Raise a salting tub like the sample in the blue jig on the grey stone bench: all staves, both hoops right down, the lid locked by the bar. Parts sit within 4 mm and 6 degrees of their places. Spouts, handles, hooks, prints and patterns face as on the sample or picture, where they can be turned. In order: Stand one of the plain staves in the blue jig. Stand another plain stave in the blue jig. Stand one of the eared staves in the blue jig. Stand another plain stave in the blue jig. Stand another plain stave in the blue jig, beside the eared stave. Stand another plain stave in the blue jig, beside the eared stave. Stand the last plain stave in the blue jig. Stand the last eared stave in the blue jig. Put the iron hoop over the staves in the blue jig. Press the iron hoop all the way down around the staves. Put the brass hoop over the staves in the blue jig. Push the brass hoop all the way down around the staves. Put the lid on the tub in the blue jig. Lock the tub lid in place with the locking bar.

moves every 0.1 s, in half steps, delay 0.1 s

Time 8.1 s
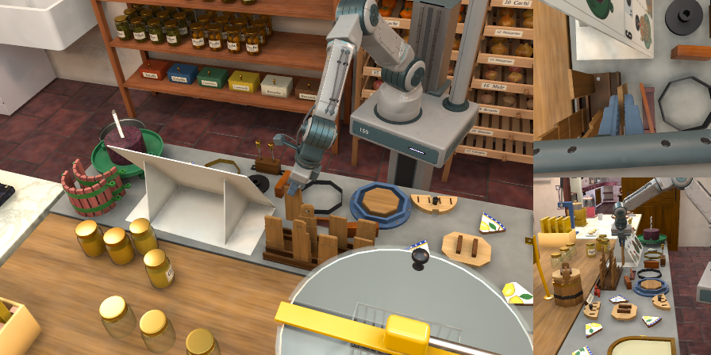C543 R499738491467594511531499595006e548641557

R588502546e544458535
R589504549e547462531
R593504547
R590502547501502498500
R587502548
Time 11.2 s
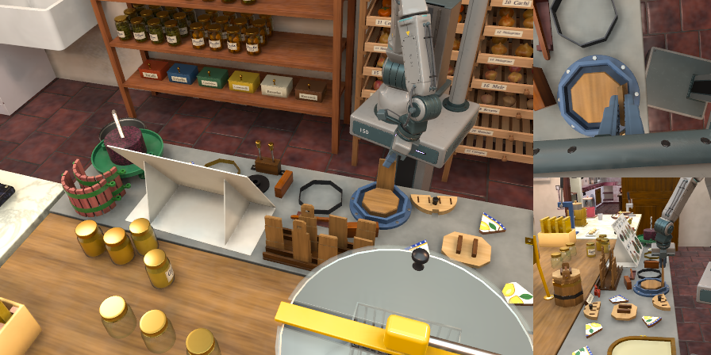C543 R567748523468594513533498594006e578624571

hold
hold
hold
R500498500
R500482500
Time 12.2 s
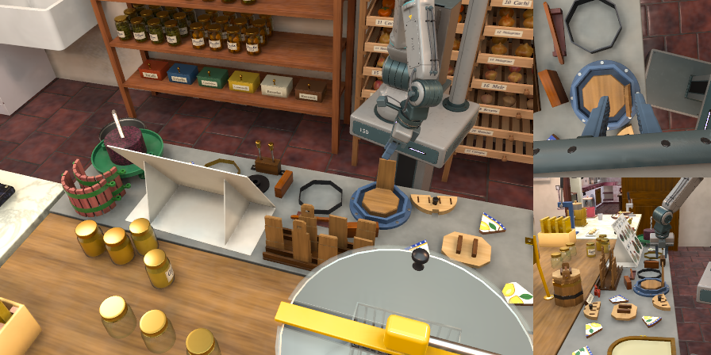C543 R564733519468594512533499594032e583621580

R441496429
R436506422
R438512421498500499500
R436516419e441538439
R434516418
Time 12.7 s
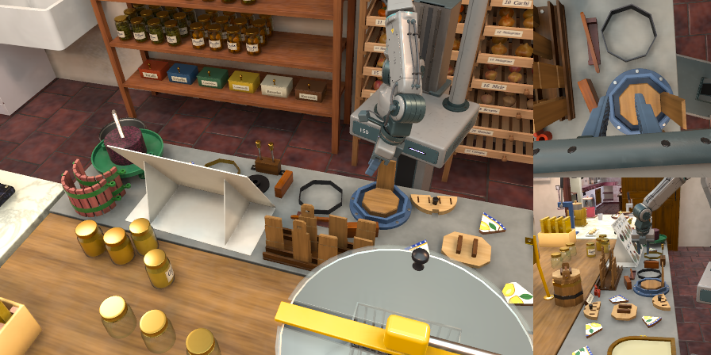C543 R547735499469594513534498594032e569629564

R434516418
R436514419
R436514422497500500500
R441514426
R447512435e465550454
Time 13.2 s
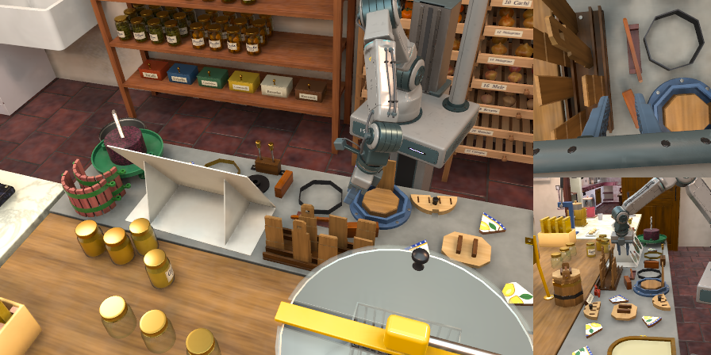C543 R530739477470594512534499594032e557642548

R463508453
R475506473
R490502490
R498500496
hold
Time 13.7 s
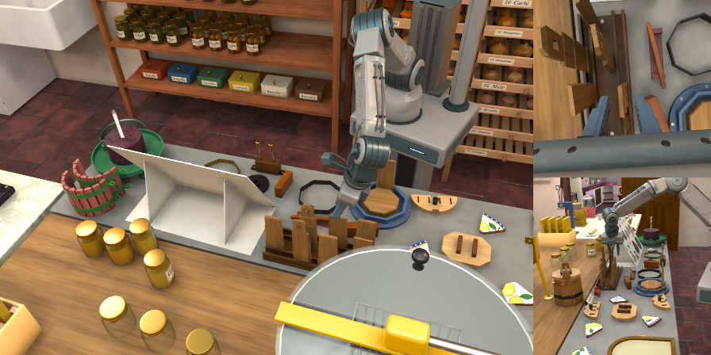C543 R524741470469594512534499594032e554648543

hold
R502514501
R500530500
R500540500
R501540498502502501500
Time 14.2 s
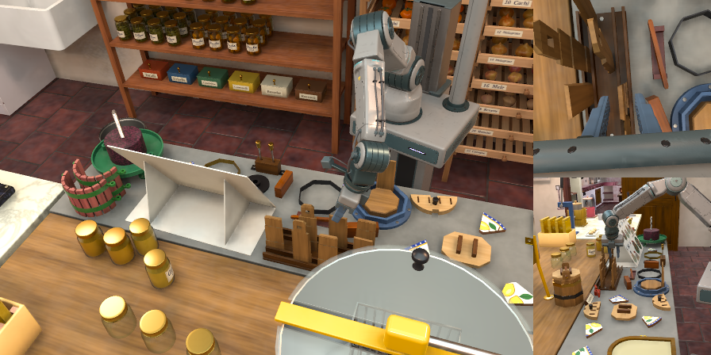C543 R524746470469594512534499594032e553650541

R501526498
R500510497
hold
hold
R500500500500498500468
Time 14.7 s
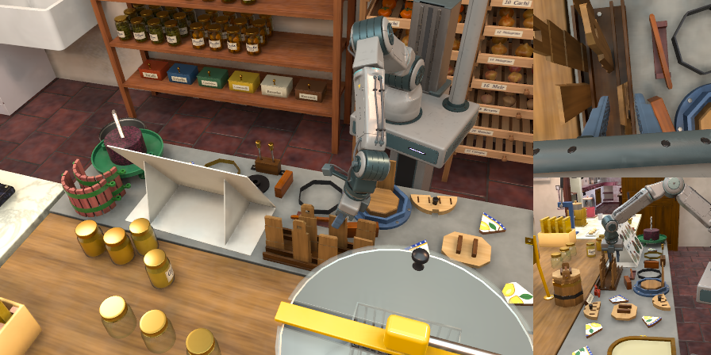C543 R524750470469594513535499594032e553651539

hold
hold
hold
R499492502
R499482502
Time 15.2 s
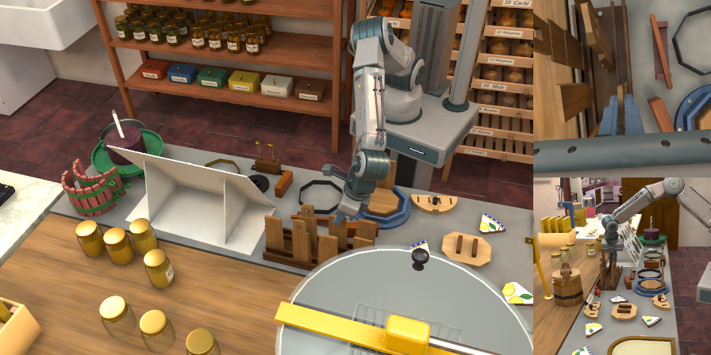C543 R524749470469594513534499594006e553651539

R503464505
R507446511500496500500
R515444530500488500500
R528458552500478500500e516444561
R537474570500472500500e520440572
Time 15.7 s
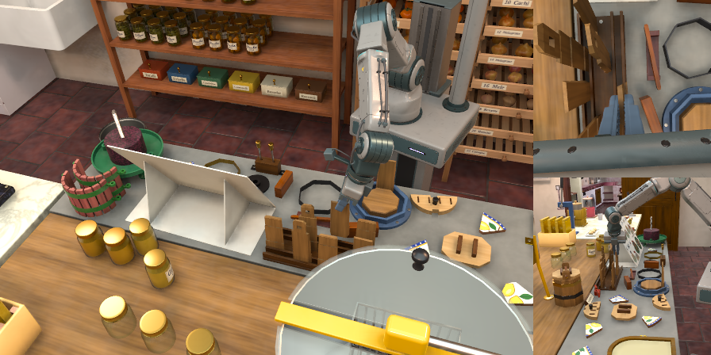C543 R528738476467594509525499597006e556641549

R542488579500468500500e529442573
R543498582500466500500e536448574
R543502582501466498500
R544506583501466498500
R546510581502466501500
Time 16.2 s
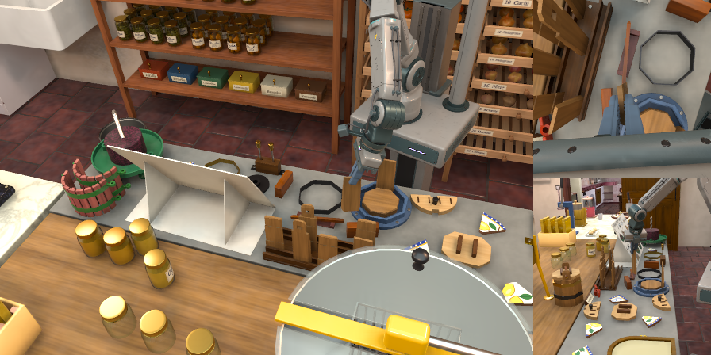C543 R539737498467594498493500600006e567627569

R546514581502466501500
R544516583501466498500
R543514582501468498500
R542514576501470498500
R534512560500478500500
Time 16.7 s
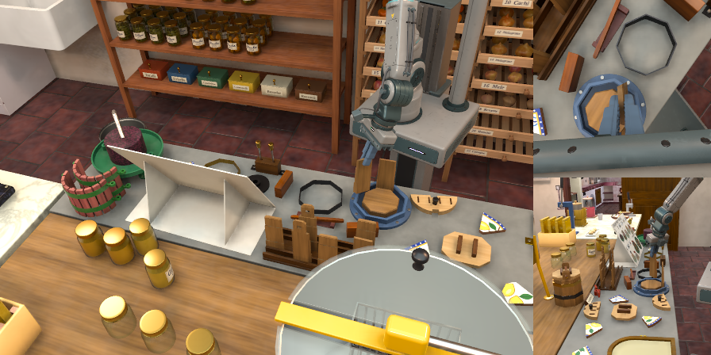C543 R551740520469594488463500593006e583620586

R520508539500488500500
R510504520
R502502507
hold
hold
R500500500
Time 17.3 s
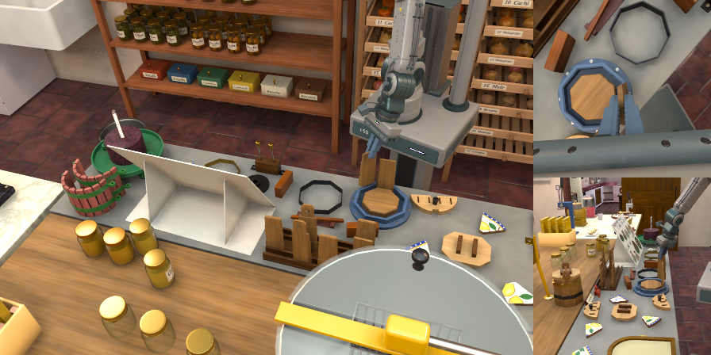C543 R554741526470594486458500591006e588619590

R505500494
R514500483
R513502480502500501500
R507508488
R502514497
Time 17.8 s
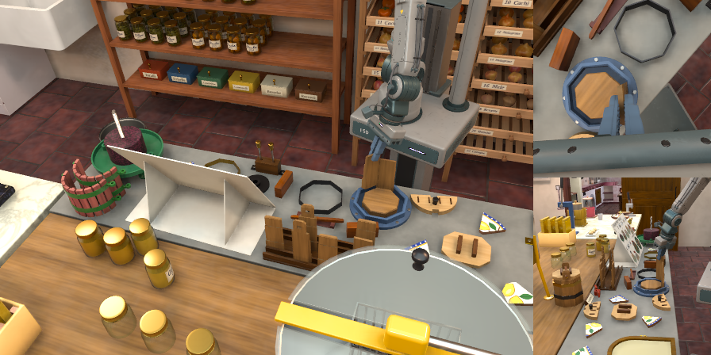C543 R557742522469594487458499591006e586620587

R500520500
R500522500
R500524500
R500518500
hold
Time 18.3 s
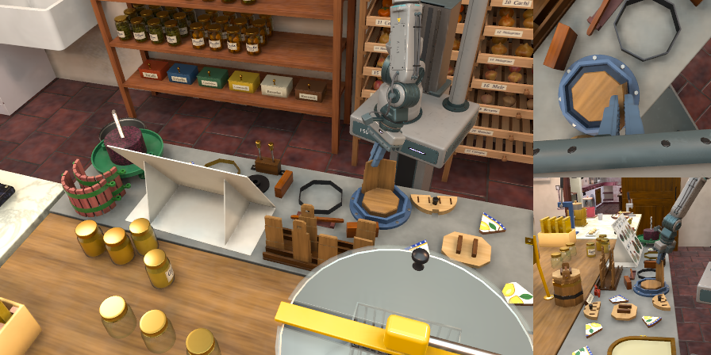C543 R557748522469594487458499591006e581621582

hold
R500500500
hold
hold
R500500500500500500526
hold
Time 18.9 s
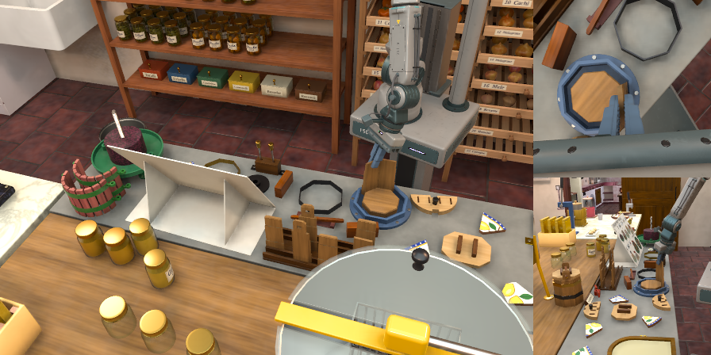C543 R557748522469594487458499591011e580621582

hold
hold
R498490499
R494472498500502500500
R478458493500506500500
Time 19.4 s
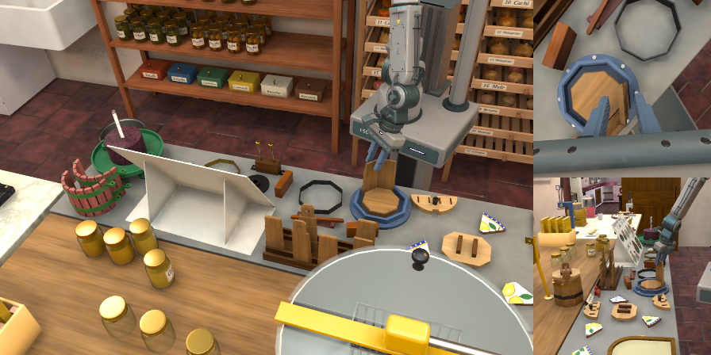C543 R556747522469594487458498591032e582620584

R454452481500512500500
R429460470500518500500
R410474465500524500500
R400482462500528500500e432516470
R400484460500528500500e428520469
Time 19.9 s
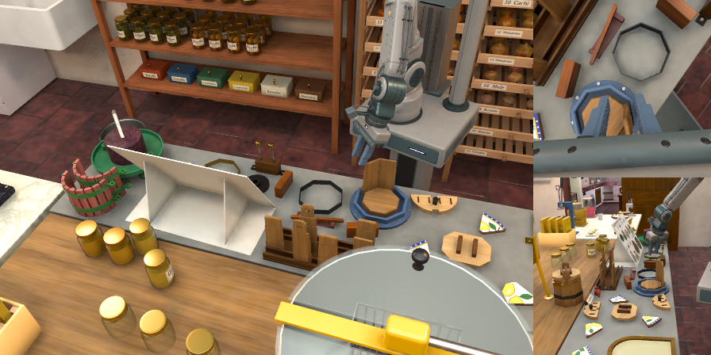C543 R539737515468594492473498596032e575622582

R405484456499526502500e433522465
R417484447499526502500
R431484436499526502500
R446484420499526502500
R455484409499526502500
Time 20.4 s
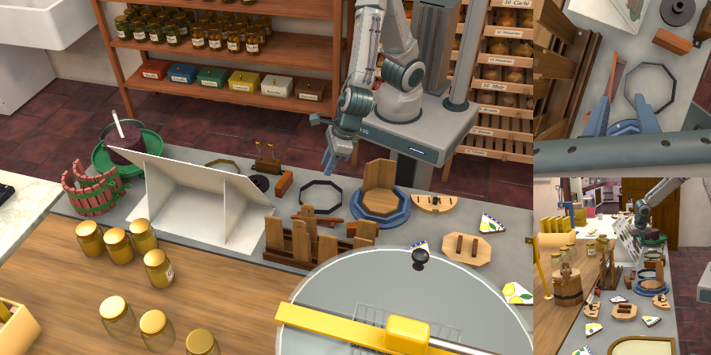C543 R516733501467594501498499600032e558630569

R458484404499526502500
R460488408499524502500
R461490414499522502500e466560430
R469494430499516502500
R477498454499510502500
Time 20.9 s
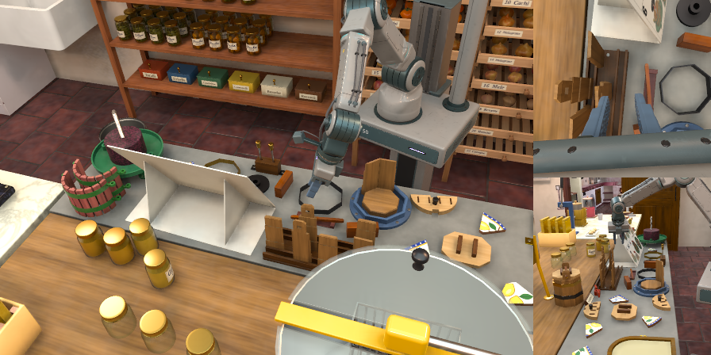C543 R505730476467594509521499598032e548645550

R490498477
R496498492
R500498497
hold
hold
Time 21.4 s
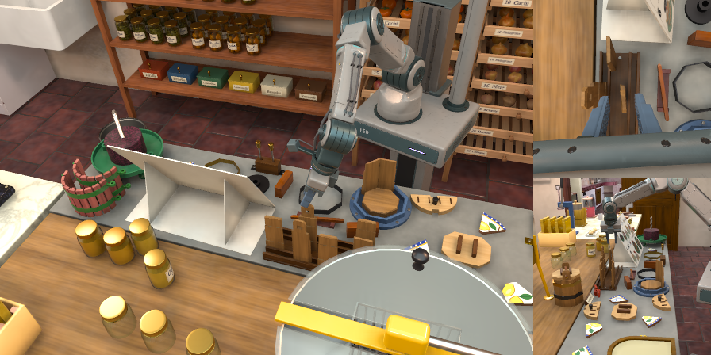C543 R503730471466594509524499597032e548648547

hold
R499512502
R499524502
R499538502
R500544500
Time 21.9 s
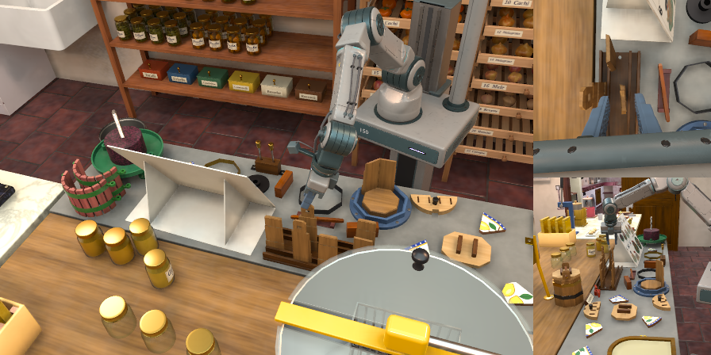C543 R503733471466594509524499597032e547649546

R502540501
R499532502
R499518502
R500506500500500500468
hold
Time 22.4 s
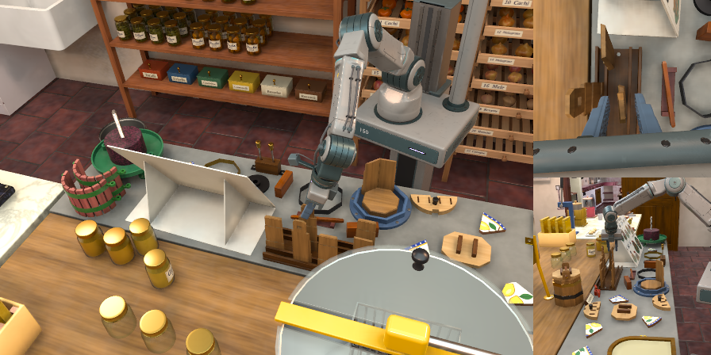C543 R503741472466594509524499597027e546651544

hold
R500498500
R500496500
R500486500
R502472501
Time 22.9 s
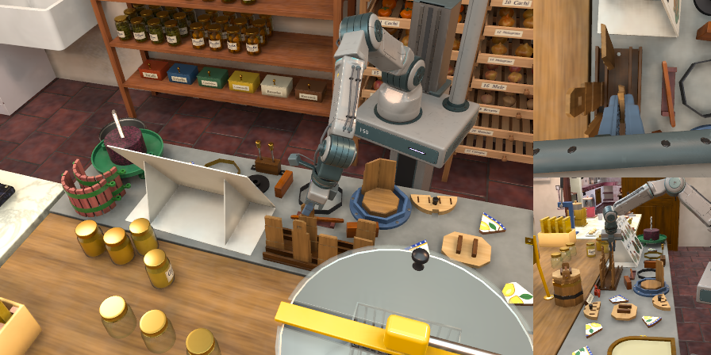C543 R503740472466594509524499597006e547650545

R506452505500496500500
R517440508500490500500e509472527
R542450518500474500500
R566470529501458498500
R586484537500450500500
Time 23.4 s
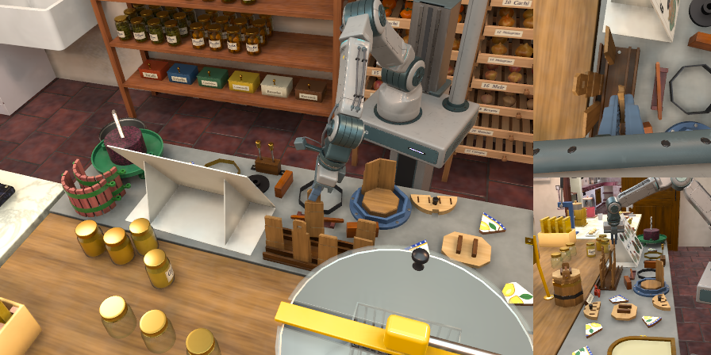C543 R512728475466594502505499600006e552640554

R593494537500446500500
R593498537503444500500
R593500537503444500500
R594500538501444498500e540464559
R594500538501444498500
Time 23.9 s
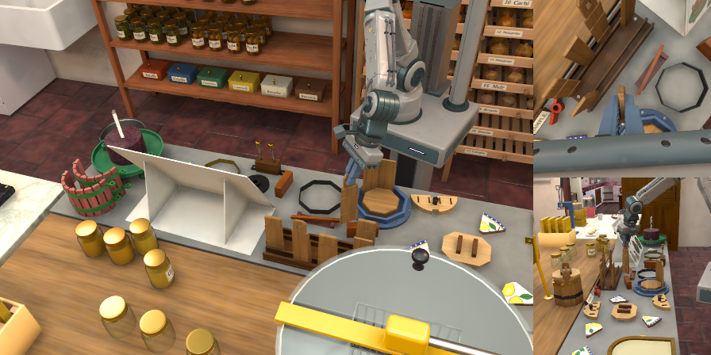C543 R538727485469594485454499589006e564627571

R592502539501446498500
R593504537501446498500
R593508537500446500500
R590514537500446500500
R584520535501452498500
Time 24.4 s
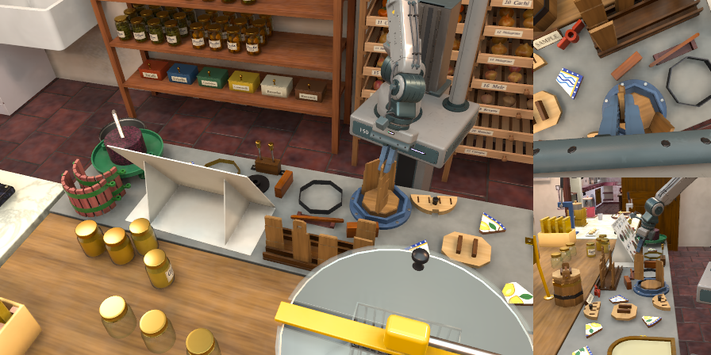C543 R563729496481594471416499554006e578621584

R575522531501460498500
R553518523501474498500
R532512515501486498500
R515506507
hold
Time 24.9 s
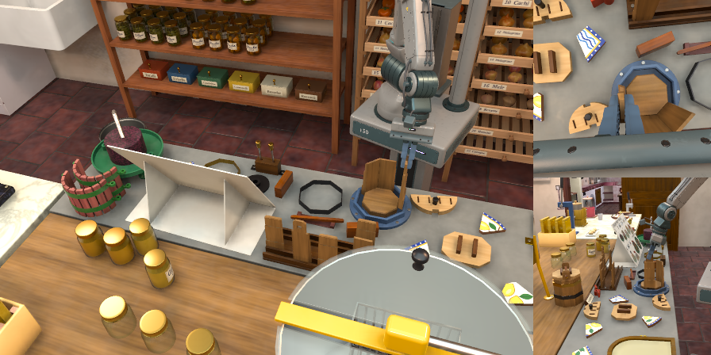C543 R576733501488594469406500534006e585620587

hold
hold
R498500506497500500500
R497500513
R499506512
R499512504
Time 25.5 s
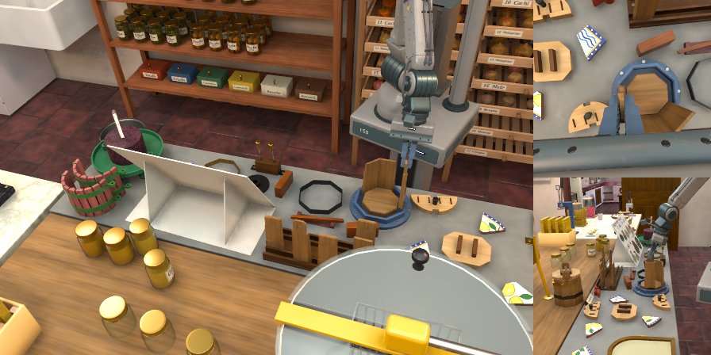C543 R576733503488594467406500534006e587619588

R497518500
R499522502
R500522500
R498522499
R500514500
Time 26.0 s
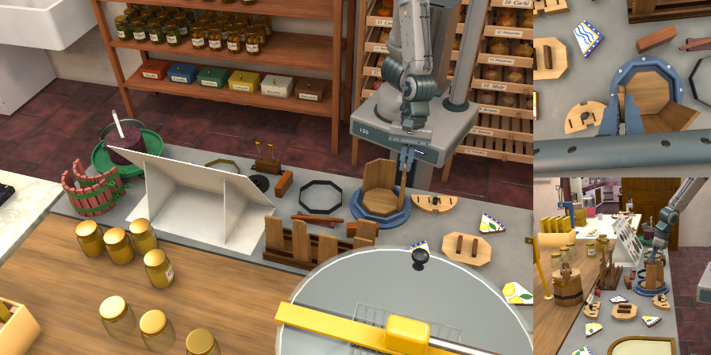C543 R576738503488594468406500534006e581620584

Re491502498
hold
hold
R500500500500500500526
hold
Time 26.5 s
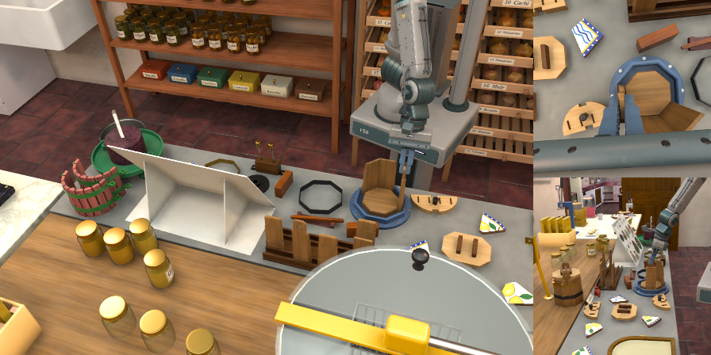C543 R576739503488594468406500534006e580621584

hold
hold
R498496499
R497484495500496500500
R493468487500492500500
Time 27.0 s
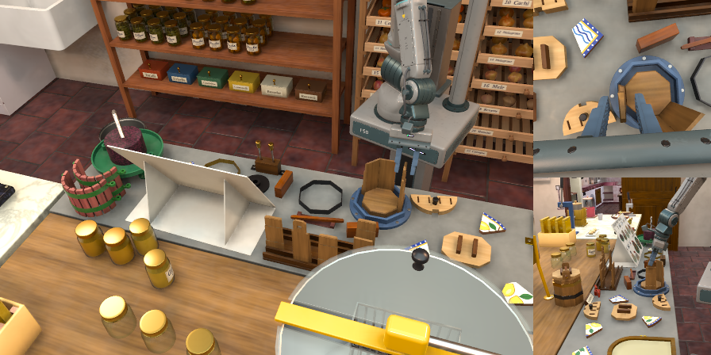C543 R575739503489594468406500534032e580621585

R487454472500482500500
R479448456500472500500e465504506
R468468437500460500500
R459492422500452500500
R455510414501448498500
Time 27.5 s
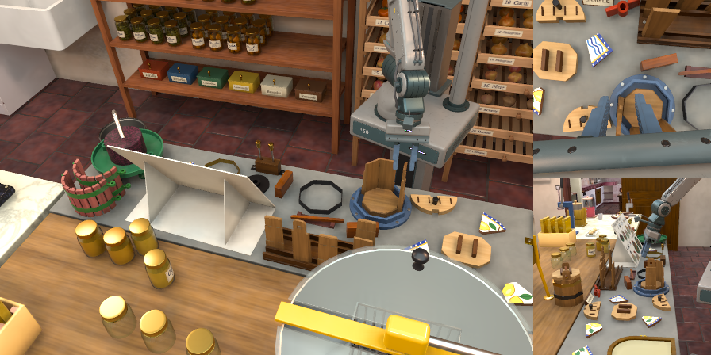C543 R570729491497594466400500508032e564624582

R457514413500446500500
R455516414498444499500
R452516419498444499500
R439516432499444502500
R431516446499444502500
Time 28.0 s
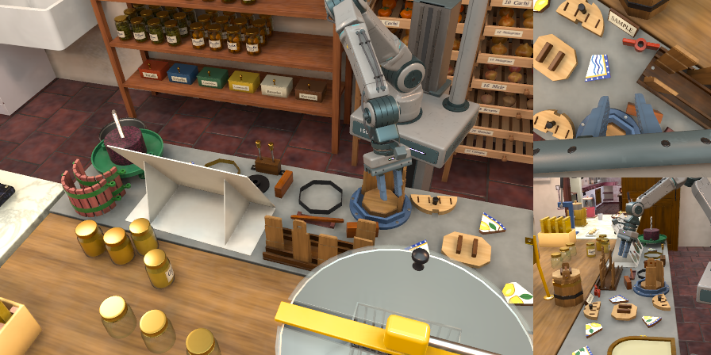C543 R557733468516594469409501458032e532648566

R418514459500446500500
R410516465500444500500e437600466
R408516469497444500500
R408516469497446500500
R414514471499450502500
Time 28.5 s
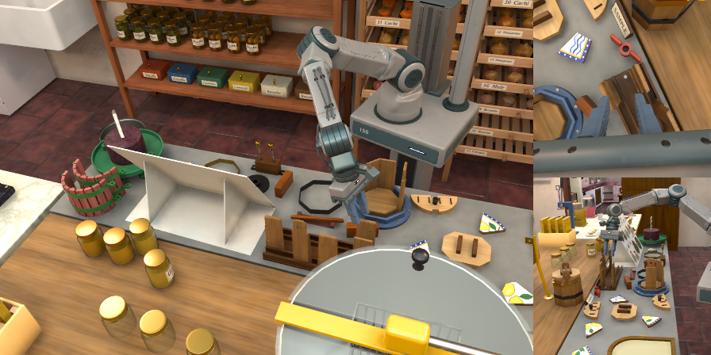C543 R533738458530594481443501418032e518674555

R424514474499456502500
R444508481499472502500
R466504489500488500500
R485500496
hold
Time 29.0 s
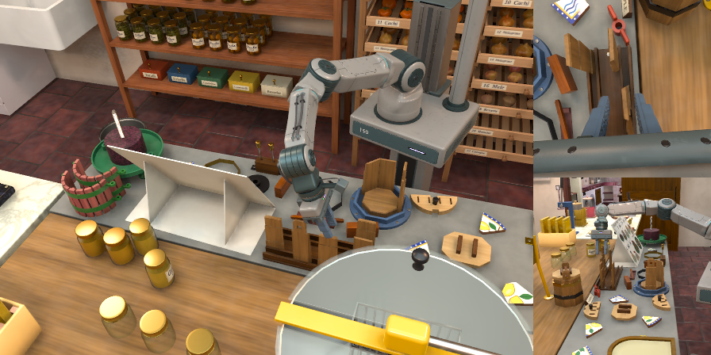C543 R518741453534593490468501405032e520685544

R500498500499500502500
hold
R500500500
R498514499
R498530499
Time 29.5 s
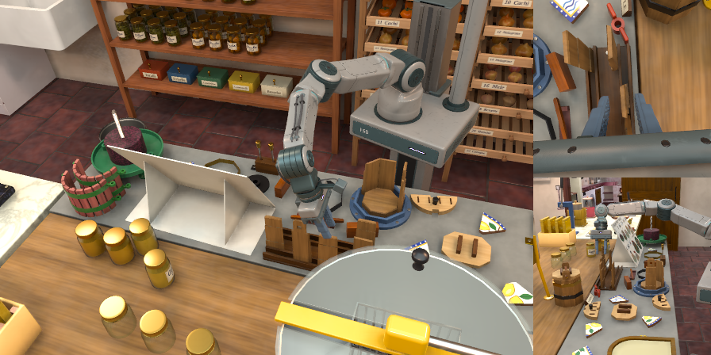C543 R518741453534594489468501405032e520685544

R498540499
R498540499499500502500
R498526499
R500510500500500500468
hold
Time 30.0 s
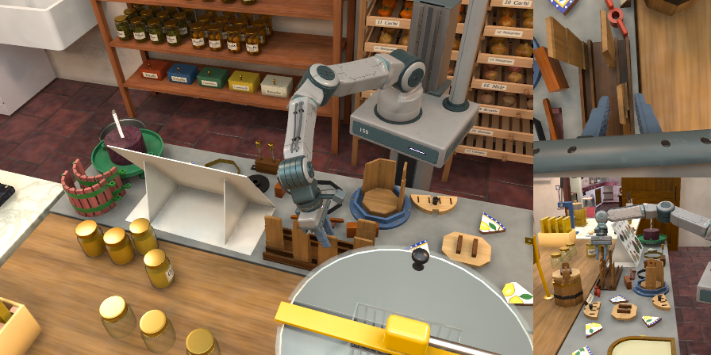C543 R517750452533594489468500405030e518688544

hold
hold
R500496500
R500484500
R500468503
R506448512500504500500e499474514
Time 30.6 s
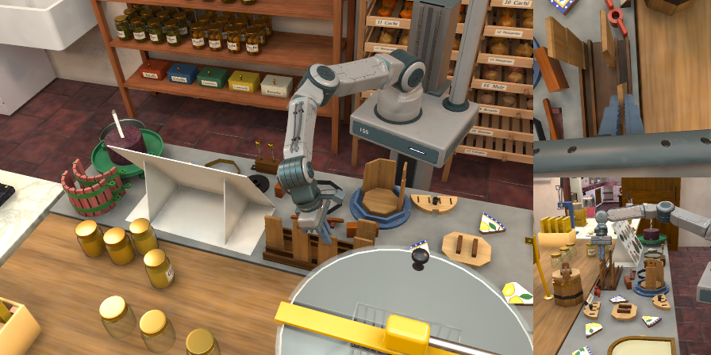C543 R517748452533594489468500405006e519686545

R512438524502512501500e493460535
R522452550500526500500
R535474576500540500500
R543490594500548500500
R548496598501550498500
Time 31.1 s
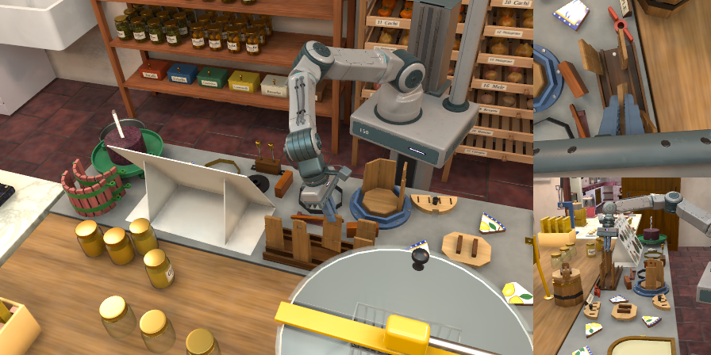C543 R523736465529594482447500415006e515668566

R548500598500550497500e518416610
R543502597500550497500e535418601
R543506594501548498500e550418585
R547510585501542498500e561424568
R553516569500528500500e557440544
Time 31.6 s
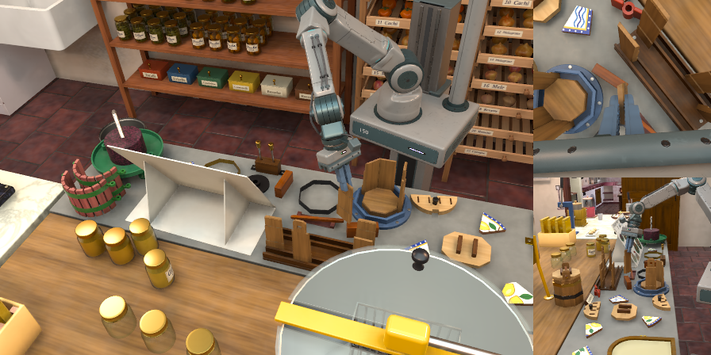C543 R536736491518594470414500448006e526645592

R555522550500516500500e543460523
R543520529
R527516514
R512508507
hold
